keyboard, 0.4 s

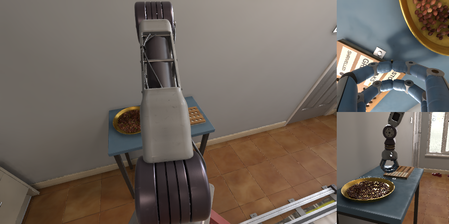R -33 659 724, 13 98 15, -76 0 65, 0, tips 18 -8 130, 18 6 131, -18 6 131, -18 -6 131. Head -69 42. Camera 707, 0 66 75, 100 0 0

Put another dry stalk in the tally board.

> d91 f2 w19 e13
